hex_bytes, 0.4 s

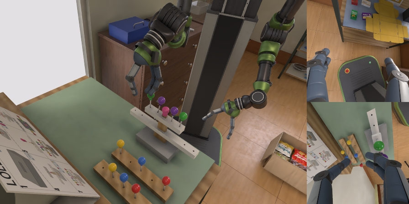R 7 408 529, -6 94 -32, 83 23 51, 36, tips 0 -27 145, 12 26 147, -12 26 147. L 403 750 721, -44 83 -32, -76 -16 63, 126, tips 0 75 145, 12 -74 147, -12 -74 147. Base. Camera 1455, 7 65 76, 99 -10 0

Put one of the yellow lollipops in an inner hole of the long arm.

7FF66EB707807DBB81B5E800800800800800800800800800800800800800800800000800800800800800800800800800800800800
